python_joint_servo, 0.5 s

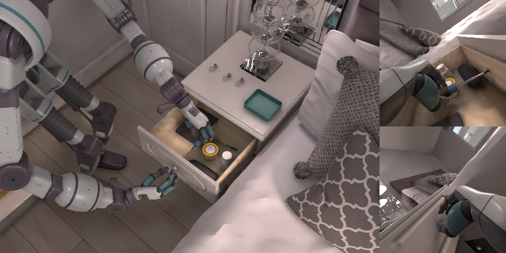R joints 14 27 -32 68 17 54 82, 490 -169 555, 46 89 0, 85 -44 28, 21, tips 23 37 153, 34 77 153, 9 81 154. L joints 30 28 -46 100 -5 -37 37, 587 23 568, 23 -11 -97, -88 39 -26, 25, tips 21 -33 153, 33 -78 154, 10 -80 154. Torso joints 463. Base. Camera 793 -896 2018, -15 55 -82, 97 23 -3
right.servo_j([0.248, 0.474, -0.557, 1.185, 0.292, 0.935, 1.425])
right.gripper.move(0.021)
right.move_thumb(0.023, 0.037, 0.153)
right.move_index(0.034, 0.077, 0.153)
right.move_middle(0.009, 0.081, 0.154)
left.servo_j([0.517, 0.484, -0.796, 1.753, -0.089, -0.649, 0.640])
left.gripper.move(0.025)
left.move_thumb(0.021, -0.033, 0.153)
left.move_index(0.033, -0.078, 0.154)
left.move_middle(0.010, -0.080, 0.154)
torso.move(0.463)
base.move(0.000, 0.000, 0.000)

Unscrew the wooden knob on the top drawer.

right.servo_j([0.512, 0.336, -0.541, 0.658, -0.031, 1.678, 0.876])
right.gripper.move(0.006)
right.move_thumb(0.025, 0.073, 0.138)
right.move_index(0.032, 0.063, 0.148)
right.move_middle(0.008, 0.063, 0.146)
left.servo_j([0.516, 0.484, -0.799, 1.755, -0.087, -0.649, 0.639])
left.gripper.move(0.010)
left.move_thumb(0.025, -0.072, 0.138)
left.move_index(0.031, -0.060, 0.148)
left.move_middle(0.009, -0.064, 0.148)
